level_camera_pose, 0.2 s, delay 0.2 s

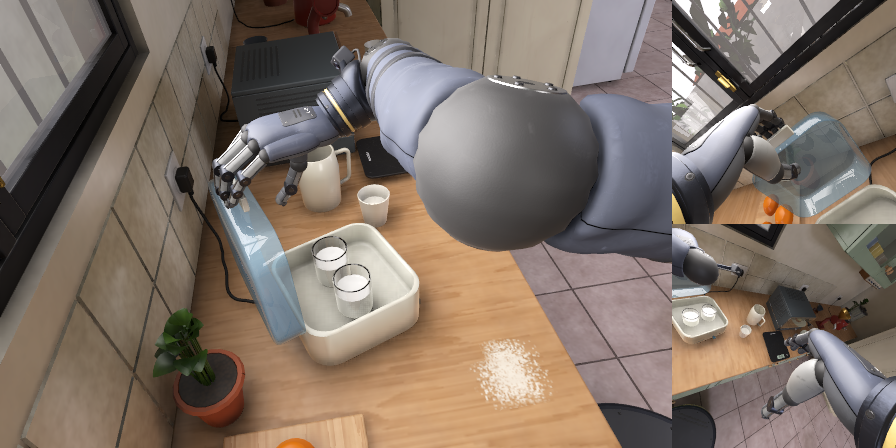R 307 158 622, 0 100 0, -79 0 62, 96, tips 15 -12 123, 21 106 124, 4 106 125, -13 107 122, -28 104 102. L -142 355 477, -45 88 -13, 85 47 25, 56, tips 15 -12 125, 21 -83 126, 4 -82 125, -12 -83 122, -28 -85 109. Camera 1548, -7 66 75, 99 11 0
R577539405500600500421500562096t500500500i500500500m500500500r500500500l500500500 L464589369455588487585547525056t500500500i500500500m500500500r500500500l500500500

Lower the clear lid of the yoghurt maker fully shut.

R577539406 L484590379455588487585547525056t499501500i500501499m499500500l500499500
